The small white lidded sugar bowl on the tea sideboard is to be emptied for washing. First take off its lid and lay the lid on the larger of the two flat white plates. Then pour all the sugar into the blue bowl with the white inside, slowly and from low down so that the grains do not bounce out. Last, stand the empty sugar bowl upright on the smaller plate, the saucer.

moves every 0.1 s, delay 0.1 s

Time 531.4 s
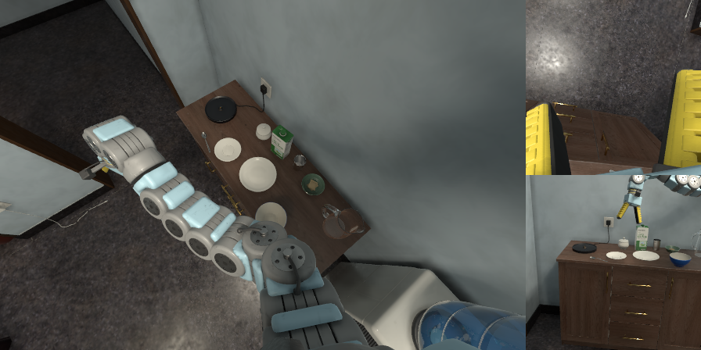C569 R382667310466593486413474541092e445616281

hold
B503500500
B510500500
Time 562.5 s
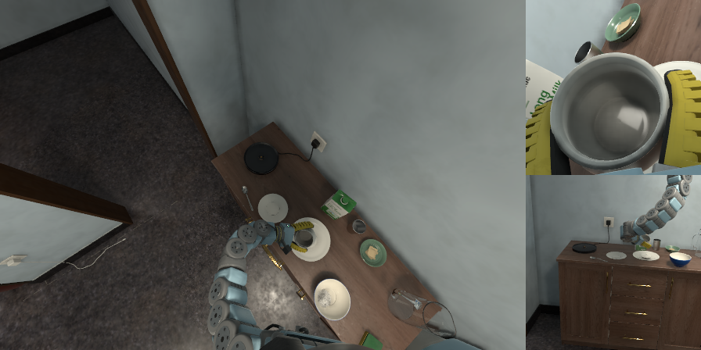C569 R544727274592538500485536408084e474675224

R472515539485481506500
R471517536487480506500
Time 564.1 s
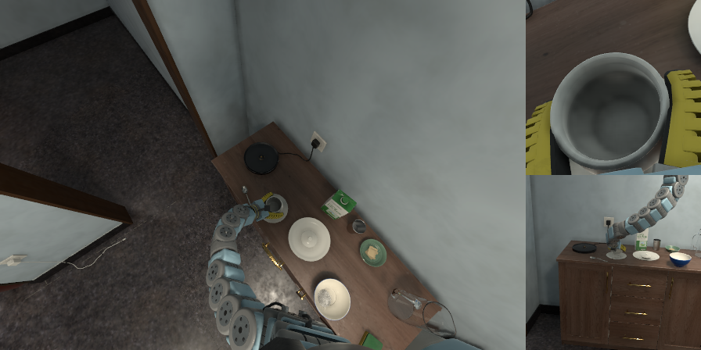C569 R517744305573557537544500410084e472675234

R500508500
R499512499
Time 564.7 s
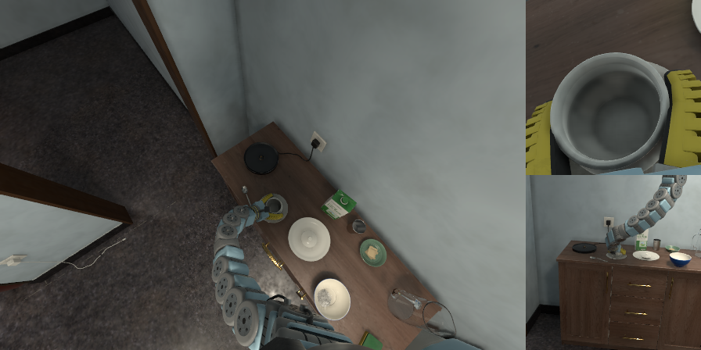C569 R517751305574557536544500410084e475678237

R500502500
R500501501500500500500
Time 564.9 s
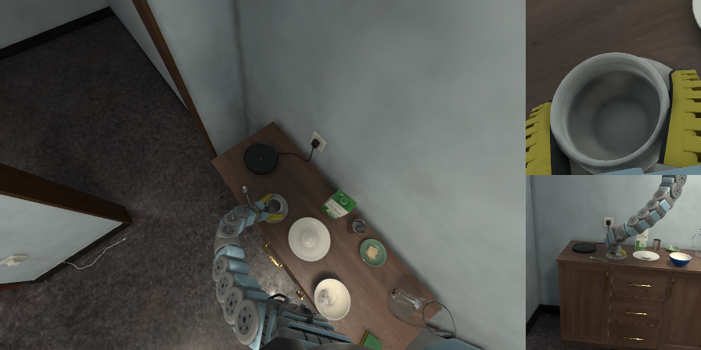C569 R517751306573557536544500410092e475678238

hold
hold
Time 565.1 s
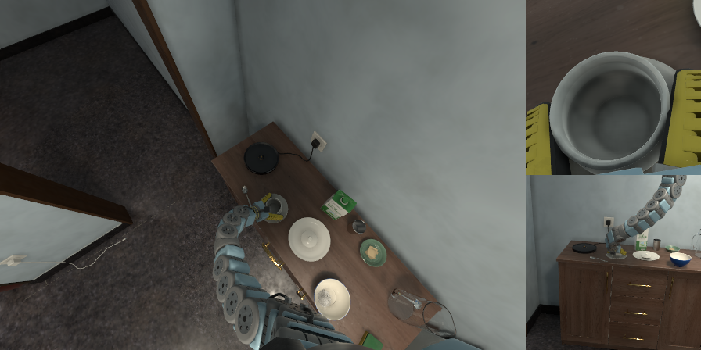C569 R517752306573557536544500410092e476679238

R500500500
R498498499
R495496498
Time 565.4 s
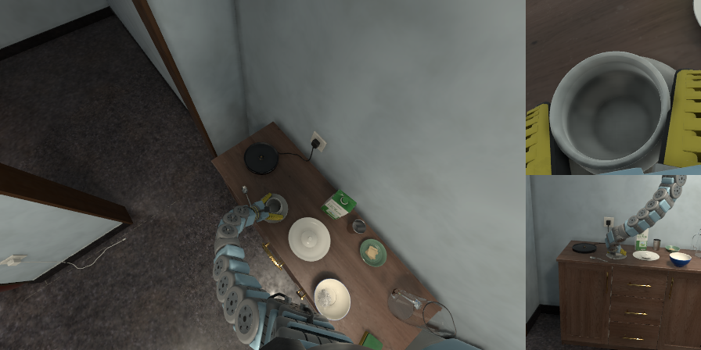C569 R516751305573557536544500410092e475678237

R491493495
R487490493
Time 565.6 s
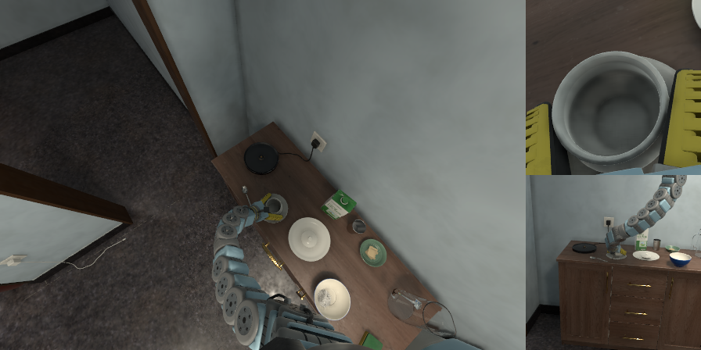C569 R515750305573557536544500410092e474677236

R481487490
R477483489
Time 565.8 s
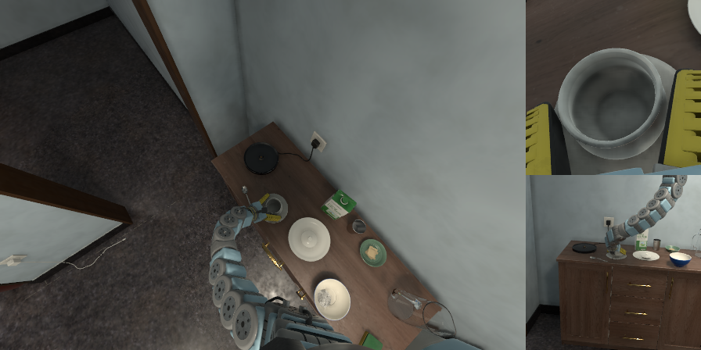C569 R510747303573558537545500411092e471675233

R474478487e479483485
R472475485e477480484
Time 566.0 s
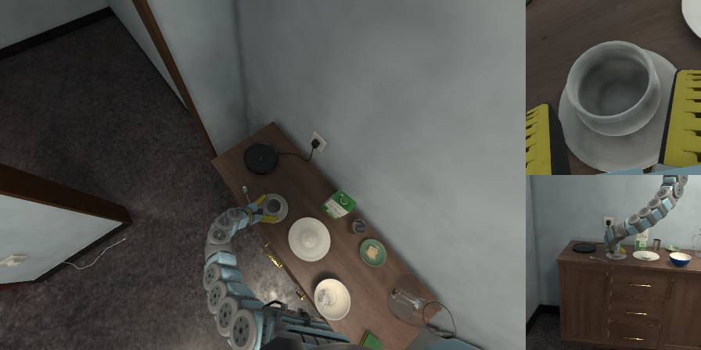C569 R506743301573558537545500411092e466672230

R471474485
R473474487
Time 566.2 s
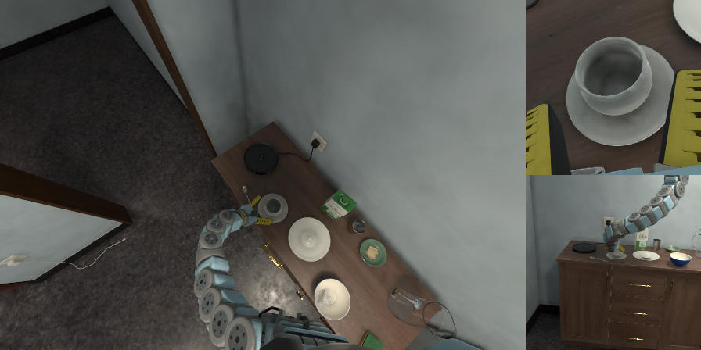C569 R498736296573558537545500411092e461667226

R480479491
R487486494
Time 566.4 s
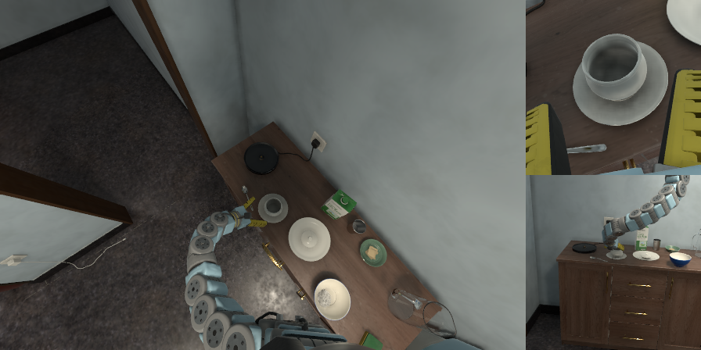C569 R493731294573558537545500411092e459663223

R495494497
R498499499
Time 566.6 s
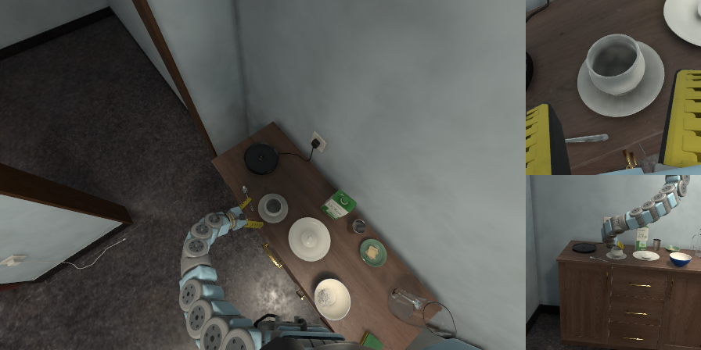C569 R492729293573558536545500410092e458663222

R500500500
hold
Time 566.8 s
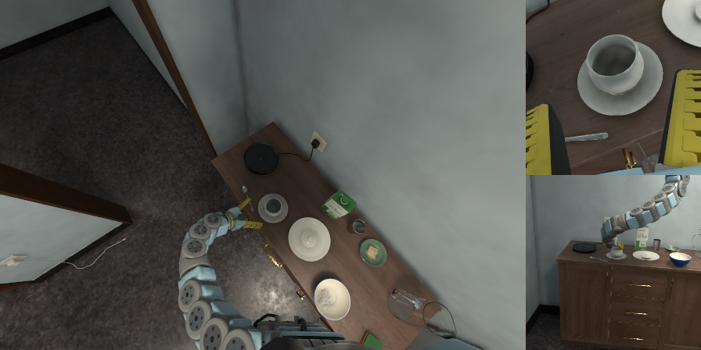C569 R492730293573557536544500410092e458663223

hold
hold
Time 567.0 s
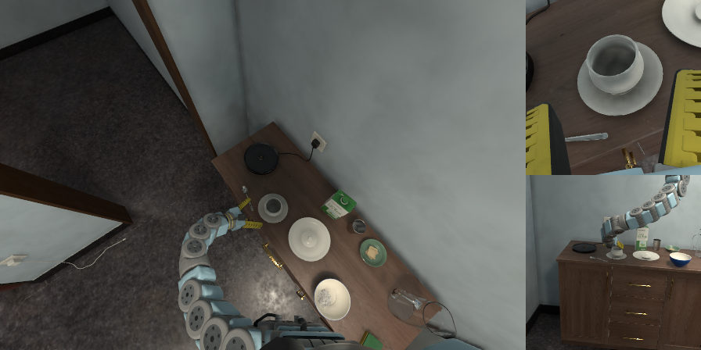C569 R492729293573557536544500410092e458663223

hold
hold
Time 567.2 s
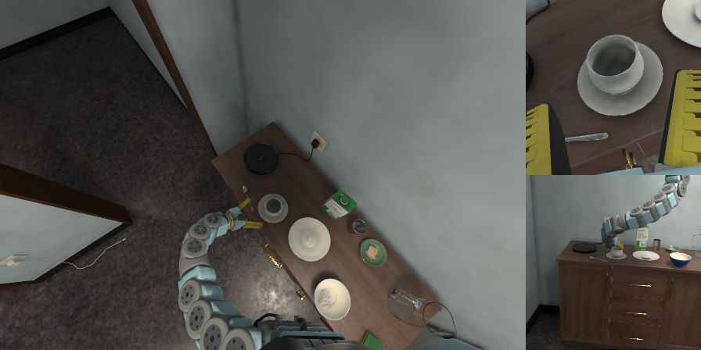C569 R492729293573557536544500410092e458663223

hold
hold
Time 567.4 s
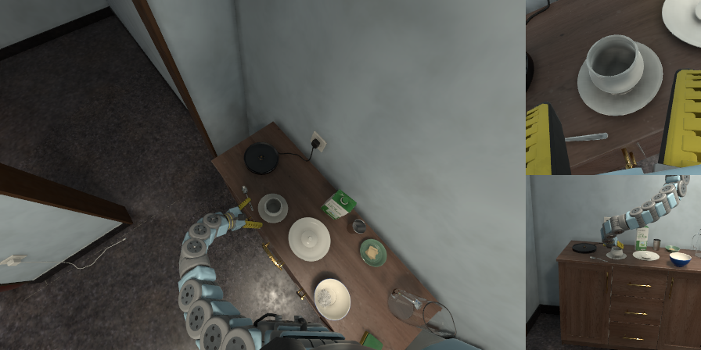C569 R492729293573557536544500410092e458663223

hold
hold
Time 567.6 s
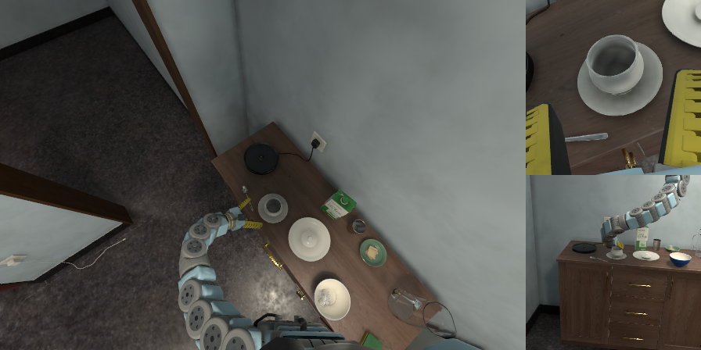C569 R492729293573557536544500410092e458663223

done
